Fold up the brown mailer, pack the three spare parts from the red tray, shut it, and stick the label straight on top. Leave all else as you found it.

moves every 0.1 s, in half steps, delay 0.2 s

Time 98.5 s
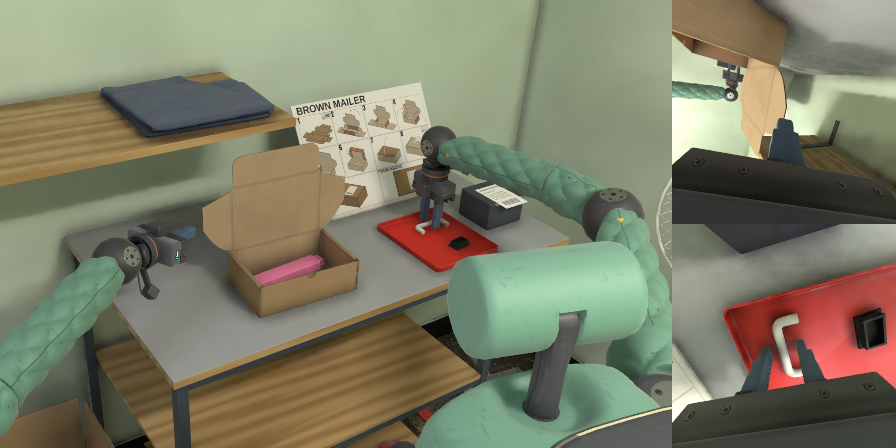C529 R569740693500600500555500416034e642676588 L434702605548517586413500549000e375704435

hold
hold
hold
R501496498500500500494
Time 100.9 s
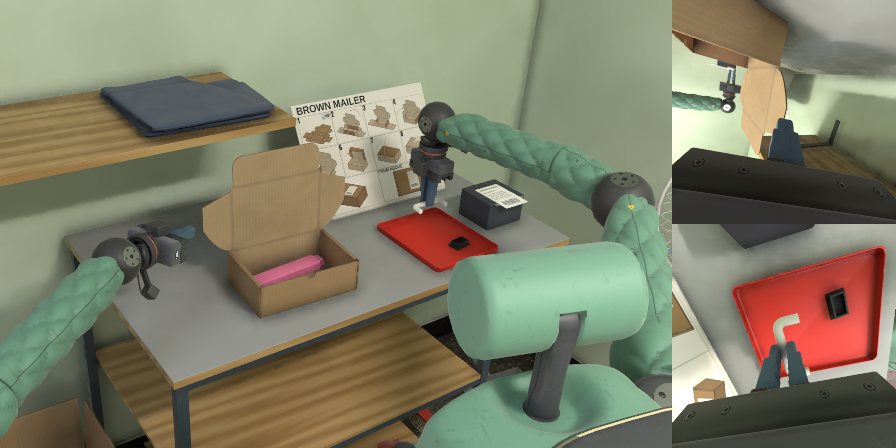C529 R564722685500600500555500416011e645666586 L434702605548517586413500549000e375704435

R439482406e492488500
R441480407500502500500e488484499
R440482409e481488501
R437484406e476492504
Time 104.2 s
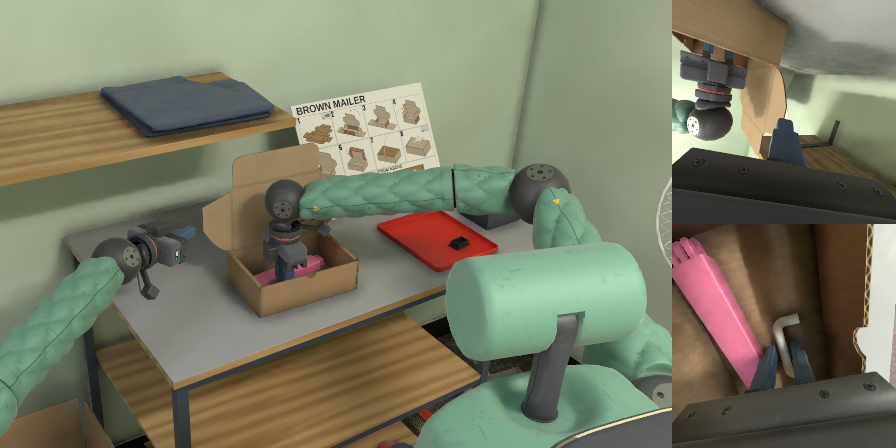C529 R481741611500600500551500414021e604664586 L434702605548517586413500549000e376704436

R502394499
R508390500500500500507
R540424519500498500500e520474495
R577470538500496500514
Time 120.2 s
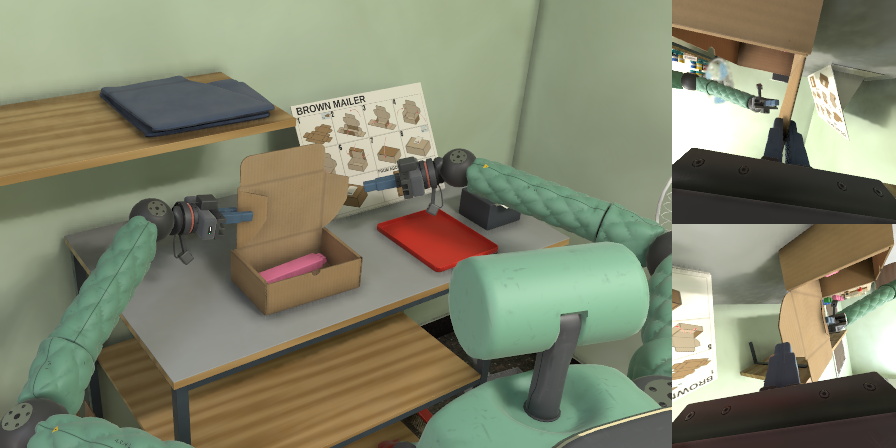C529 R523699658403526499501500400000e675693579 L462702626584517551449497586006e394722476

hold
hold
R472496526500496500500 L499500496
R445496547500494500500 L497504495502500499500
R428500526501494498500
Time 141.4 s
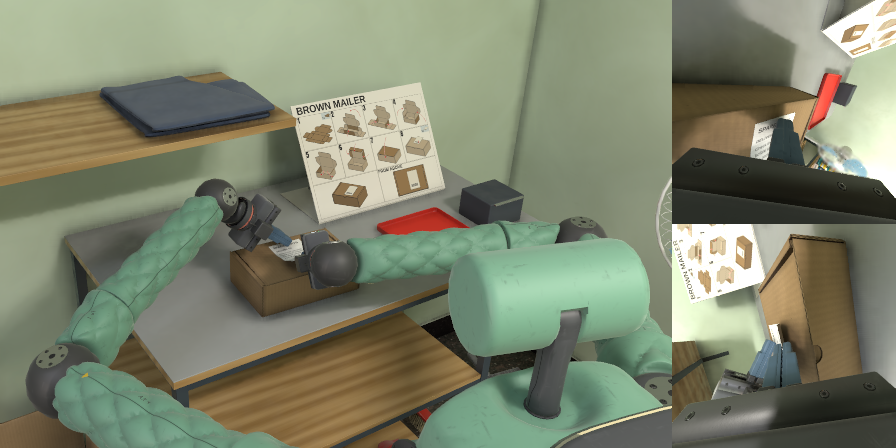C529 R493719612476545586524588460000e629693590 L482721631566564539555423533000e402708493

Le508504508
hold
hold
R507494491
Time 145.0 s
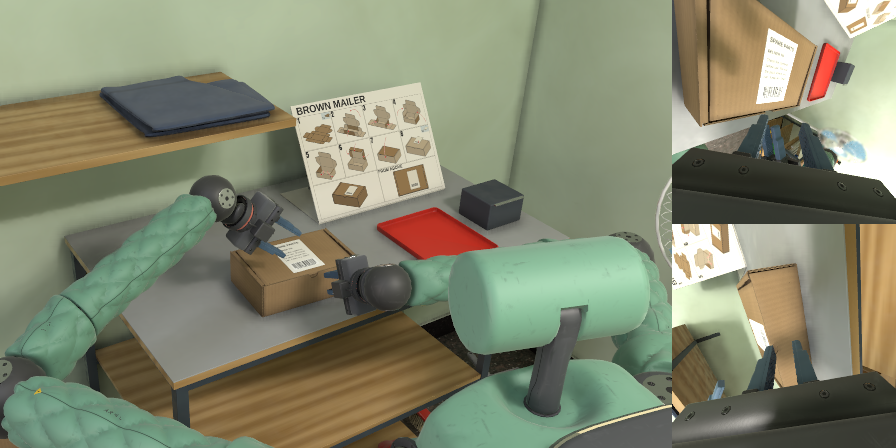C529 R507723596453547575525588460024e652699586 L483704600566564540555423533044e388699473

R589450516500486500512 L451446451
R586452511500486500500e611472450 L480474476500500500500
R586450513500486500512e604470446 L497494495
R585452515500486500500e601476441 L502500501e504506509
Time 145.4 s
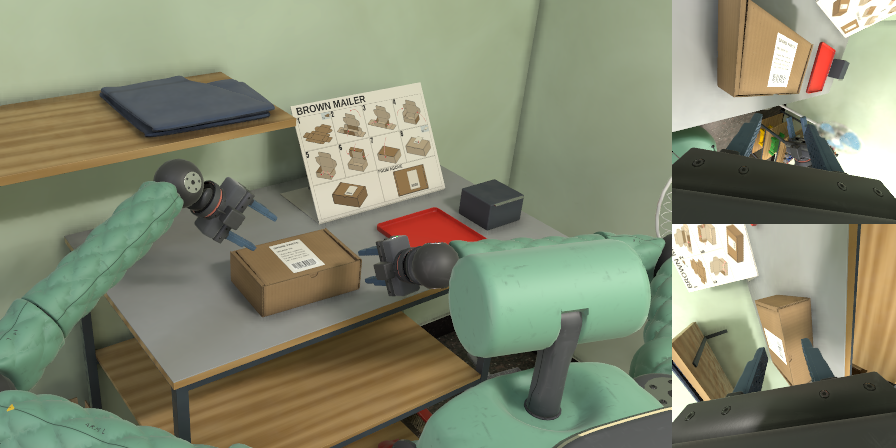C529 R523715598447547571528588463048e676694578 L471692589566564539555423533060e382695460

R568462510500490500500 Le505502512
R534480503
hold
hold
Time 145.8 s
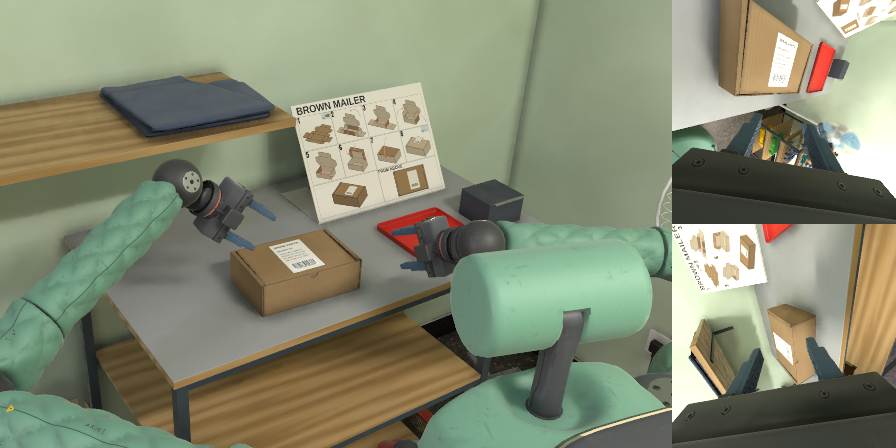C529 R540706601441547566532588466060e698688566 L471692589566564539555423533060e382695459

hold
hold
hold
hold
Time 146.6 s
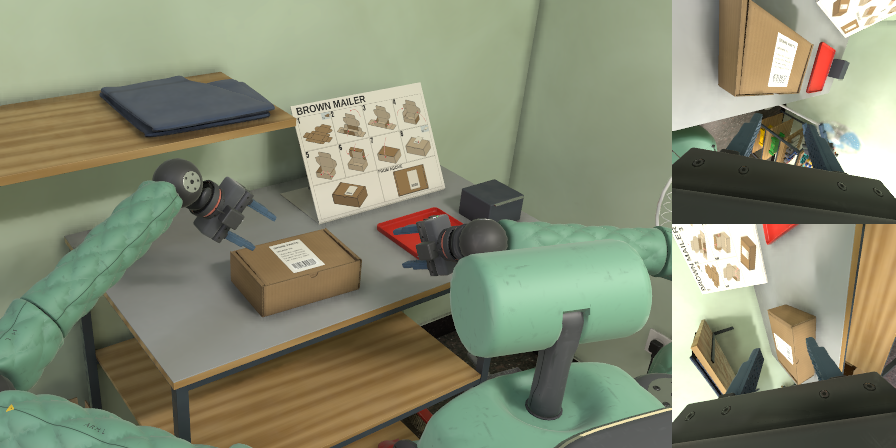C529 R541705601441547565532588466060e699688565 L471692589566564539555423533060e382695459

hold
hold
hold
hold
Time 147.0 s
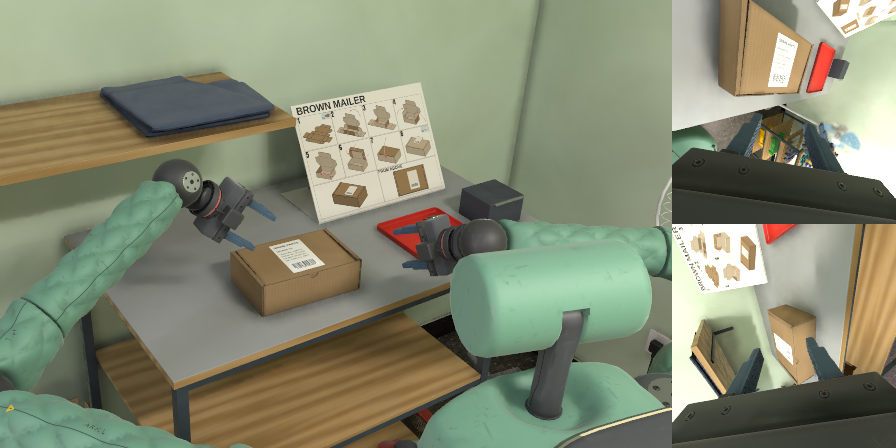C529 R541705601441547565532588466060e699688565 L471692589566564539555423533060e382695459

done
